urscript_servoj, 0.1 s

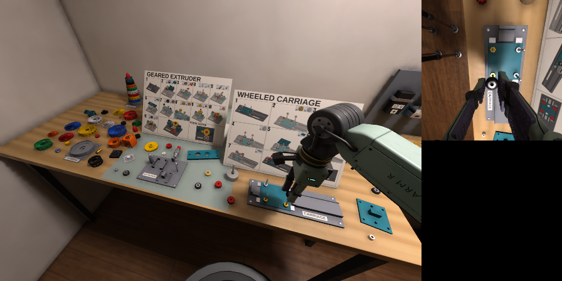R joints 90 101 -71 128 -70 97 -48, 550 -145 94, 0 1 -100, 100 -2 0, 22. Torso joints 603. Base. Camera 238 20 521, 73 18 -65, 24 -97 0
servoj([1.5751, 1.7563, -1.2459, 2.2263, -1.2170, 1.7001, -0.8423])
rq_move(208)
set_torso([0.603])
set_base([0.000, 0.000, 0.0000])

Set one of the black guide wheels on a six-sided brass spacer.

servoj([1.5843, 1.7357, -1.2821, 2.2360, -1.2612, 1.6857, -0.8563])
rq_move(219)
